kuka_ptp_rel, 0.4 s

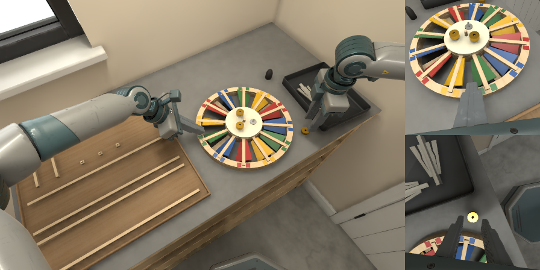R joints 93 55 -94 113 -90 87 -11, 551 -299 923, 0 0 -100, -94 34 0, 36. L joints 98 33 -116 93 129 -41 124, 639 43 904, -3 -62 -79, -100 5 0, 0. Torso joints 674. Base. Camera 248 128 1549, 50 -12 -86, -28 -96 -3

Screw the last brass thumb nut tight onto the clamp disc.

R: PTP_REL {A1 -1.71, A2 -0.31, A3 -2.62, A4 -0.34, A5 -2.48, A6 -3.30, A7 0.16}
R: GRIP(36.6)
L: PTP_REL {A1 0.05, A2 0.01, A3 0.02, A4 0.01, A5 0.03, A6 -0.04, A7 0.01}
